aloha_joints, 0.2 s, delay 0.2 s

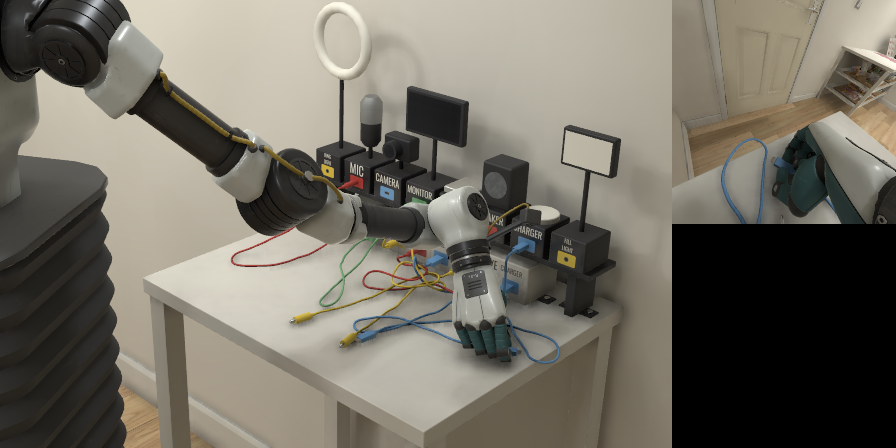R joints 21 40 38 3 -90 154, 243 -705 -5, 5 -34 -94, -99 -13 0, 2, tips 18 34 106, 19 57 107, 7 43 71, -10 40 63, -21 39 57. Torso joints 422. Base. Camera -1128 -805 809, 88 23 -41, 26 -97 1
[0.367, 0.698, 0.663, 0.055, -1.573, 2.679, 0.02, 0.018, 0.034, 0.106, 0.019, 0.057, 0.107, 0.007, 0.043, 0.071, -0.010, 0.040, 0.063, -0.021, 0.039, 0.057, 0.422, 0.000, 0.000, 0.000]

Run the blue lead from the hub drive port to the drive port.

[0.189, 0.765, 1.009, 0.146, -1.727, 2.682, 0.00, 0.020, 0.050, 0.096, 0.022, 0.040, 0.097, 0.007, 0.043, 0.066, -0.010, 0.040, 0.059, -0.021, 0.039, 0.053, 0.422, 0.000, 0.000, 0.000]
